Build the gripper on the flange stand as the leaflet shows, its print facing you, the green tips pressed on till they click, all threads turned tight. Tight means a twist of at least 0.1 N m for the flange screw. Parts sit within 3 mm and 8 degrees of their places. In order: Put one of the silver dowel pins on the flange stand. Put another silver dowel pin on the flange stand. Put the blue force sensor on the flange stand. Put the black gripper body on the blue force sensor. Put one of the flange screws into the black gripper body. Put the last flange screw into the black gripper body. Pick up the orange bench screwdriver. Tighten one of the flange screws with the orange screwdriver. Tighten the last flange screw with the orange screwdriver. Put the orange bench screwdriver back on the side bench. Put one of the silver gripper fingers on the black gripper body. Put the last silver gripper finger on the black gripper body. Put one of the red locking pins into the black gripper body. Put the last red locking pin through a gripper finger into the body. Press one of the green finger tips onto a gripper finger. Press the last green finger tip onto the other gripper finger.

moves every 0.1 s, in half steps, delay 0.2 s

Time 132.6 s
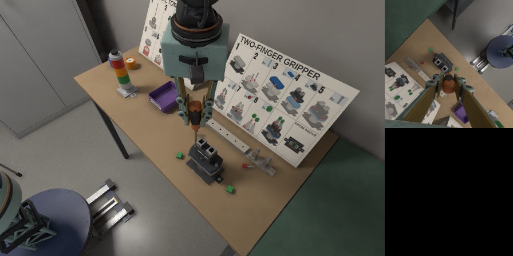C554 R505611342499600500402499520031e415454326

R497504501500586500500
R499504502500584500500
R499504502501578498500
R500504500500550500500
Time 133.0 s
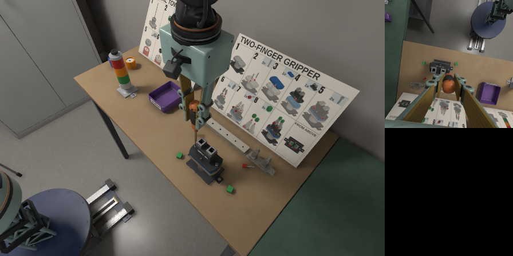C554 R505611342499600501432499573031e414454326

R500504500500520500500
hold
hold
R501498498500466500500
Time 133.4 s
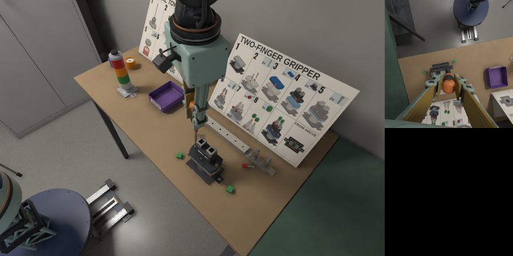C554 R505611342499600501457499590031e414453326

R502494496500430500500
R502492496500414500500
R501494498500414500500
R503496499500416500500
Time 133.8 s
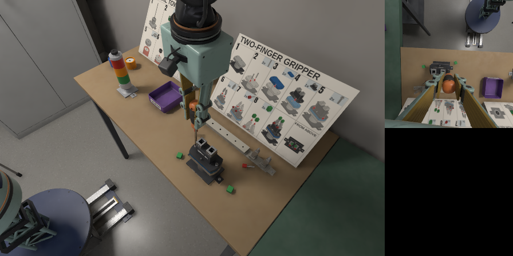C554 R505610342499600501431499572031e414453326

R503500499500416500500
R503500499500416500500
R502500501500414500500
R502498501500414500500
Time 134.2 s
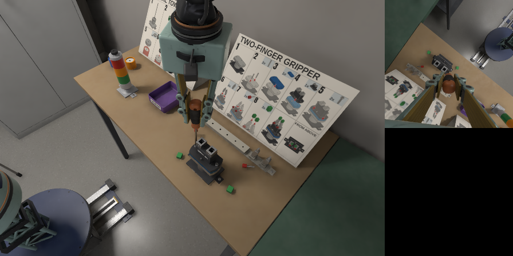C554 R505610341499600500402499518031e414453326

R502500501500414500500
R502500501500416500500
R502500501500416500500
R502498501500416500500
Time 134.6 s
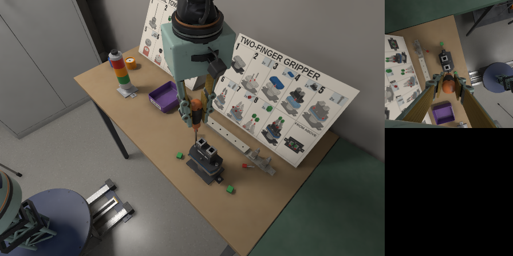C554 R506610342499600499407499464031e414453326

R502500501500414500500
R501500503500414500500
R501500503500416500500
R501500503500416500500
